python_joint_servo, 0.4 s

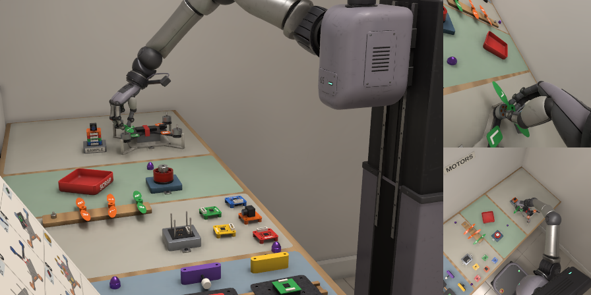R joints 127 42 -15 75 45 -33 -101, 519 -431 82, 0 0 -100, 94 34 0, 8, tips 13 29 104, 20 50 105, 6 48 105, -9 36 47. Torso joints 799. Base. Camera 725 1150 523, -28 -91 -31, -96 30 -1
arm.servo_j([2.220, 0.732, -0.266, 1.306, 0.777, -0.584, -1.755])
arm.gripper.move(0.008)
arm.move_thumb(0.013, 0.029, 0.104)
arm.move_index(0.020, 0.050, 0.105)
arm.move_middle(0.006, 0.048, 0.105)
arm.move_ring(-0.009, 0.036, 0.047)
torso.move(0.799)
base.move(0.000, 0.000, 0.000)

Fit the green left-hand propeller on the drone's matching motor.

arm.servo_j([2.203, 0.742, -0.252, 1.299, 0.779, -0.577, -1.765])
arm.gripper.move(0.000)
arm.move_thumb(0.013, 0.037, 0.101)
arm.move_index(0.020, 0.045, 0.103)
arm.move_middle(0.005, 0.044, 0.103)
arm.move_ring(-0.009, 0.035, 0.047)
